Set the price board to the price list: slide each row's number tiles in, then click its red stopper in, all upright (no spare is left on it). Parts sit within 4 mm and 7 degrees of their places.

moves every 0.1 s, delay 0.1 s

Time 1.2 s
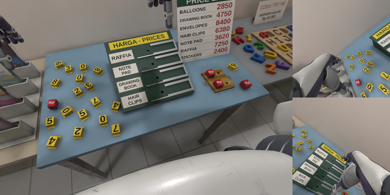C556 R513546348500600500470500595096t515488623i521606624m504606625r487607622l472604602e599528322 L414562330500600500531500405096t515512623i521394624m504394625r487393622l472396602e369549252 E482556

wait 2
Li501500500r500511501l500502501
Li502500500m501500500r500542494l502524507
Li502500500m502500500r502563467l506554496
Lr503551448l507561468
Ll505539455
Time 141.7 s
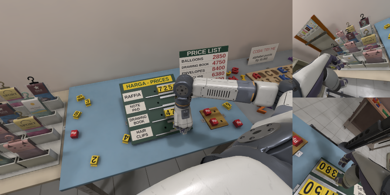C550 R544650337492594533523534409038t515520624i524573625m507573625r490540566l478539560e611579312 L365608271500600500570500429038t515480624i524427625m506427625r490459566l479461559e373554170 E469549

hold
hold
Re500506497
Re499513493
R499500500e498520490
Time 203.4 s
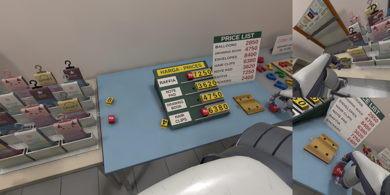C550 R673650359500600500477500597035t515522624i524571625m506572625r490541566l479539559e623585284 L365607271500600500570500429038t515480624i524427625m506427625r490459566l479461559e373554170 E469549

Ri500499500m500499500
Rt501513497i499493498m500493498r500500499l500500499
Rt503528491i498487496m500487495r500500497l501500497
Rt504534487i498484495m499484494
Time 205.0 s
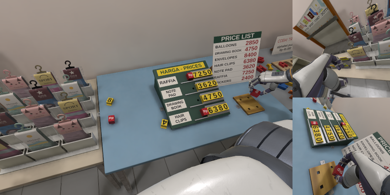C550 R644634373498600508415495552029t515526624i523569625m506569624r490542557l478541552e622579294 L365608271500600500571500429038t515480624i524427625m506427625r490459566l479461559e373554170 E469549

R465490511505461497500r500501499l500501499
R460490509506456496500
R456491505506454495500e490496516
R455492501507454494500
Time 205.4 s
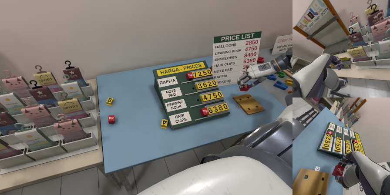C550 R627630379496599515400498491029t515526624i523569625m506569624r490543556l478542551e615575309 L365608271500600500571500429038t515480624i524427625m506427625r490459566l479461559e373554170 E469549

R455493496507454493500
R454493494507454493500e502496499
R454494493507455492500e504490499
R453494492507455491500e505483499
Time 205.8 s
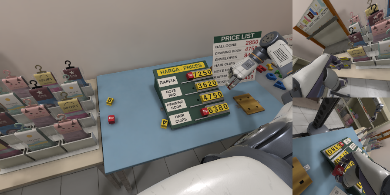C550 R611627379495598521421510439029t515526624i523569625m506569624r490543556l478542550e615574309 L365607271500600500571500429038t515480624i524427625m506427625r490459566l479461559e373554171 E469549

R452495491507456491500e503484501
R451495491507458491500
R449496493507461491500
R448498496507465491500e488509512
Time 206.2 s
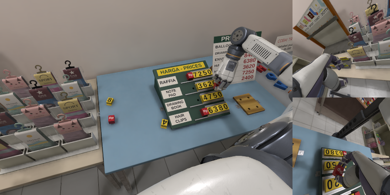C550 R589624375493596528481527406029t515526624i523569625m506569624r490543556l478542550e616570311 L365607271500600500571500429038t515480624i524427625m506427625r490459566l479461559e373554171 E469549

R449502502506469492500e482509519
R457504507505476493500e480508520
R470509509502486496500e482507517
R485511509501495499500e488503511
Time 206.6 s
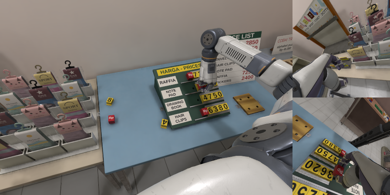C550 R570625377492594533523534409029t515526624i523569625m506569624r490543556l478542550e608573318 L365607271500600500570500429038t515480624i524427625m506427625r490459566l479461559e373554170 E469549

R496508505
hold
hold
hold
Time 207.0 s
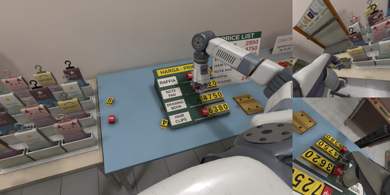C550 R568628379491594533524534409029t515526624i523569625m506569624r490543556l478542550e607574319 L365608271500600500570500429038t515480624i524427625m506427625r490459566l479461559e373554170 E469549

R500504502
R500509503
R501510503500500499500
R501508503
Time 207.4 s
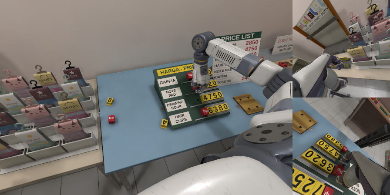C550 R568629379491594533524534409029t515526624i523569625m506569624r490543556l478542550e607574319 L365608271500600500570500429038t515480624i524427625m506427625r490459566l479461559e373554170 E469549

R500506503
R500506502
R500506502
R500506502
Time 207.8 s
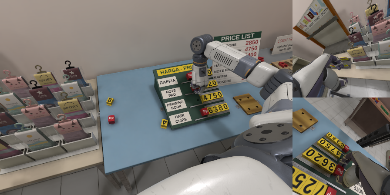C550 R568633381492594533524534409029t515525624i523569625m506569624r490543556l478542550e605576320 L365608271500600500570500429038t515480624i524427625m506427625r490459566l479461559e373554170 E469549

hold
Rt502533487
hold
hold
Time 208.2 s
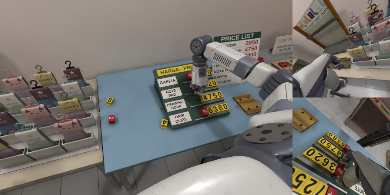C550 R568633381492594533524534409029t515526624i523569625m506569624r490543556l478542550e605576320 L365608271500600500570500429038t515480624i524427625m506427625r490459566l479461559e373554171 E469549

R499506502
R498508503
R498512504
R497516505
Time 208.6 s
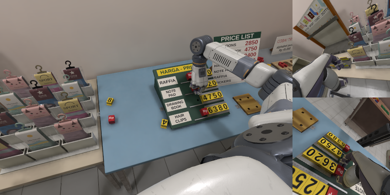C550 R568633382492594533524534409028t514526623i523569625m506569624r490543556l478542550e605577321 L365608271500600500571500429038t515480624i524427625m506427625r490459566l479461559e373554171 E469549

R496519506t504533487
R496521507
R496521507
R496520506
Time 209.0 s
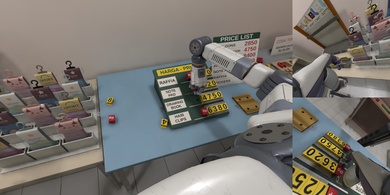C549 R568634383492594534524535410028t515525623i523568624m506568623r490543556l478542550e604578323 L365608272500600500571500429038t515480624i524427625m506427625r490459566l479461559e373554173 E469549

R497516505
R498511504
R499506502
R500502501
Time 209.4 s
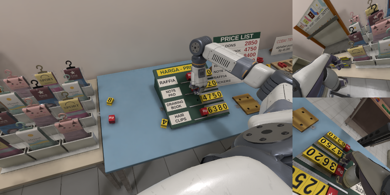C549 R568634382492594534524535410028t515525623i523568624m506568623r490543556l478542550e604577322 L366608272500600500570500429038t515480624i524427625m506427625r490459566l479461559e373554172 E469549

R500500500
R500500500
R500500500
hold
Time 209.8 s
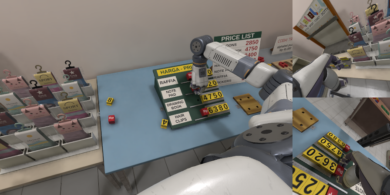C550 R568633381492594533524534409029t515525623i523568625m506569624r490543556l478542550e605576320 L365607271500600500570500429038t515480624i524427625m506427625r490459566l479461559e373554170 E469549

hold
R500499500
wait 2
Rt502518495i499491498m500492497
Rt500499500i500499500m500499500
Rt500498500i500502500m500502500
Rt500497500i500504500m500503500
Rt500498500i500503500
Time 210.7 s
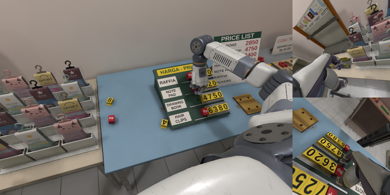C550 R568633381492594533524534409033t514523624i523570625m506571625r490543556l478542550e605576320 L365607271500600500570500429038t515480624i524427625m506427625r490459566l479461559e373554170 E469549

Ri500501500
R497496497t500495500i500504500m500504500r500500503l501498503
R493490493r500499503l500499503
R481487488m500504500r500498507l501498506e501493502
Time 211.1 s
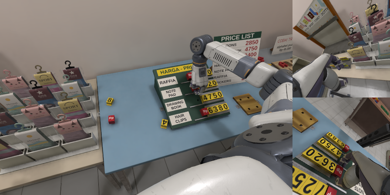C550 R567632380492594533525534409040t514519624i523574625m506574625r490542557l478541552e605576320 L365607271500600500570500429038t515480624i524427625m506427625r490459566l479461559e373554170 E469549

R465488483499500500500t501498501i500502500m500502501r500499504l500499503e494497507
R449493479497501500500r500499503e483503514
R439498477495501500500r500500502l500500502e474505520
R436502478493502499500e467503524
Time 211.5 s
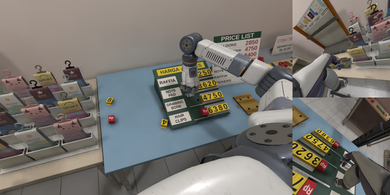C550 R552628373492595531524532408046t515516624i523577625m506577625r490541562l478540556e603575323 L365607271500600500570500429038t515480624i524427625m506427625r490459566l479461559e373554171 E469549

R434505479493502499500r500500502e461502526
R435507480493503499500r500500502l500500502e458502524
R434509480492503499500e453502523
R435509480492503499500r500500502e450503521
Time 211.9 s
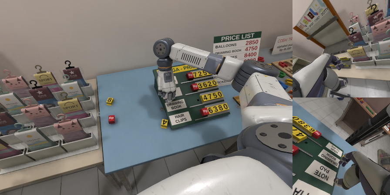C550 R522631363495598520521521404046t515516625i523577625m506577626r490541565l478540559e583577335 L365607271500600500570500429038t515480624i524427625m506427625r490459566l479461559e373554171 E469549

R435510481492502499500l501499501e446507517
R434510481492502499500
R435511481492503499500
R435511481493503499500
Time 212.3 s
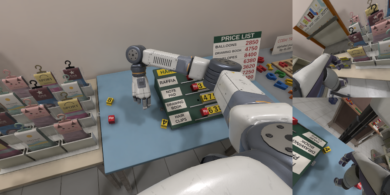C550 R495635355498600509518509402046t515516625i523577625m506577626r490541566l479539560e560581340 L365607271500600500570500429038t515480624i524427625m506427625r490459566l479461559e373554170 E469549

R435512481494502499500
R438512482495502499500
R442513482496502499500
R454513485497501500500
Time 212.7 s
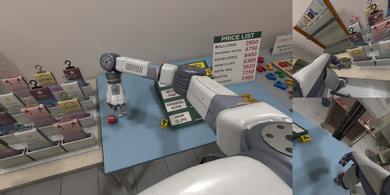C550 R470640348500600501514501401046t515516625i523577625m506577626r490541566l479539560e534585338 L365607271500600500571500429038t515480624i524427625m506427625r490459566l479461559e373554170 E469549

R469512490e468500492
R484509495
R494504499
hold
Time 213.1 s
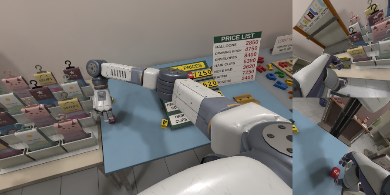C550 R461643345500600500514500401046t515516625i523577625m506577626r490541566l479539560e525585336 L366607271500600500570500429038t515480624i524427625m506427625r490459566l479461559e373554171 E469549

hold
hold
R499505499
R499510499501501499500
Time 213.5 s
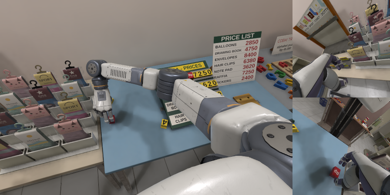C550 R461644345500600500514500401046t515516625i523577625m506577626r490541566l479539560e525585336 L365607271500600500570500429038t515480624i524427625m506427625r490459566l479461559e373554170 E469549

R499515499
R500516500t500504500i500496500m500497500
R500513500t500510499m500495499r500500499l500500499
R500509500t500505500m500495500l500501500
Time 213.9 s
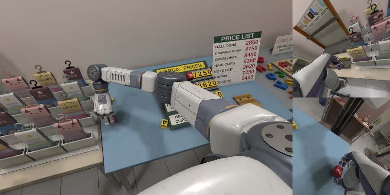C550 R461649345501600501513501401042t515518625i523575625m506576626r490541566l479539560e524587334 L365607271500600500570500429038t515480624i524427625m506427625r490459566l479461559e373554170 E469549

Rt500504500i500495500m500495500l500501500
Rt501510498i500494499m500494499r500500499l500500499
Rt500503500i500497500m500496500r500500501l500499500
Rt500504499i500498500m500497499
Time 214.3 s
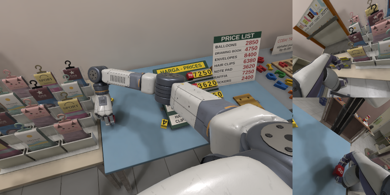C550 R461651345501600501514501401031t515524624i523571625m506570625r490540565l479539559e523588334 L365607271500600500570500429038t515480624i524427625m506427625r490459566l479461559e373554170 E469549

Rt501517495i499491498m500491497r500500498l500500499
Rt503531489i498485496m500485494l501500497
Rt503535487i498483495m500483493r500500497
R501499500t503534487i498482495m499482493r500500497l501501497
